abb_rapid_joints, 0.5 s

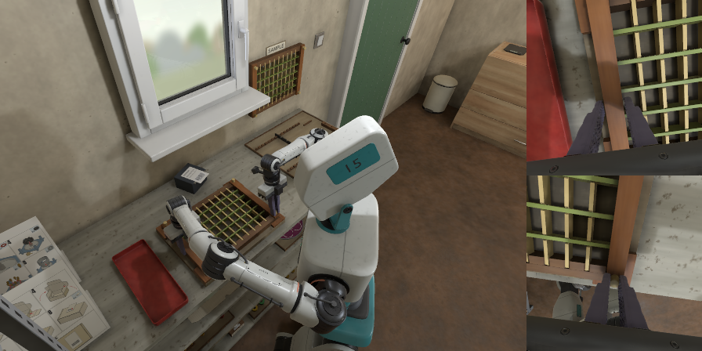R joints 78 70 -73 133 -79 96 93, 292 -249 79, -15 9 -99, -50 -87 0, 14. L joints 104 -3 -122 47 -58 77 12, 583 22 65, 0 0 -100, -50 -86 0, 35. Torso joints 313. Base. Camera 136 623 1147, 17 -70 -69, -96 -26 2
T_ROB_R: MoveAbsJ [78.0,69.8,-73.0,132.6,-79.2,96.4,93.1], vmax, fine, tool0;
T_ROB_R: g_MoveTo 14.2;
T_ROB_L: MoveAbsJ [103.5,-3.0,-121.6,46.8,-57.6,77.2,12.1], vmax, fine, tool0;
T_ROB_L: g_MoveTo 34.6;
Set_torso [312.7];
Set_base [0.0,0.0,0.0];

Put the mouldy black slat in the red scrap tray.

T_ROB_R: MoveAbsJ [78.8,69.7,-72.3,132.5,-78.1,97.2,93.5], vmax, fine, tool0;
T_ROB_R: g_MoveTo 30.2;
T_ROB_L: MoveAbsJ [104.2,-3.1,-121.2,46.5,-57.4,78.1,11.9], vmax, fine, tool0;
T_ROB_L: g_MoveTo 50.1;
Set_base [-0.3,0.1,0.0];
